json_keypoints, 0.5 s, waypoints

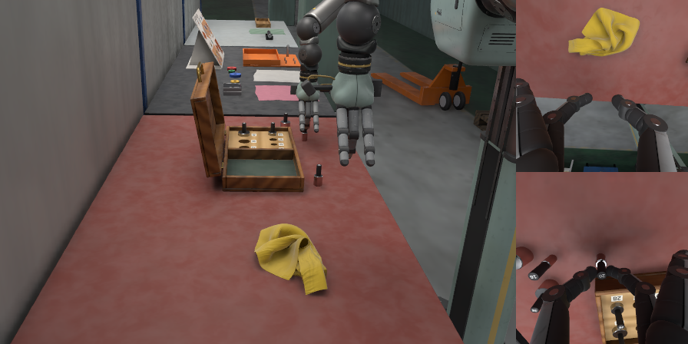R 437 -323 61, 1 5 -100, 0 100 5, 12, tips 0 -16 145, 23 99 132, 0 13 147, -23 101 131. L 450 419 258, 0 0 -100, 0 -100 0, 28, tips 0 24 145, 23 -101 131, 0 -22 147, -23 -101 131. Base. Camera 654 1370 611, -3 -92 -40, -100 2 2
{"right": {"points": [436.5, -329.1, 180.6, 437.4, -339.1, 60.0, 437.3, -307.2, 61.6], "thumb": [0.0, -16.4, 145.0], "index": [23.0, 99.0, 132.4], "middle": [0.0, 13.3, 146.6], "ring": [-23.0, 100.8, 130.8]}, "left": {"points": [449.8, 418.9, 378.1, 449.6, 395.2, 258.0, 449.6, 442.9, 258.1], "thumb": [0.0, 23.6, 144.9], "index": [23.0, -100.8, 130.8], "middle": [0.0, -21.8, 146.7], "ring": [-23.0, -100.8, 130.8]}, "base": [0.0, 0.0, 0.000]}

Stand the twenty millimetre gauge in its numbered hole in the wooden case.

{"right": {"points": [436.6, -329.2, 180.6, 437.5, -333.2, 60.3, 437.5, -313.3, 61.3], "thumb": [0.0, -0.5, 138.3], "index": [23.0, 94.8, 135.6], "middle": [0.0, -9.5, 135.9], "ring": [-23.0, 94.7, 136.0]}, "left": {"points": [449.9, 418.7, 378.1, 449.6, 394.9, 258.0, 449.6, 442.8, 258.1], "thumb": [0.0, 23.2, 144.9], "index": [23.0, -102.5, 129.1], "middle": [0.0, -22.2, 146.8], "ring": [-23.0, -102.5, 129.1]}, "base": [0.0, -0.2, 0.000]}
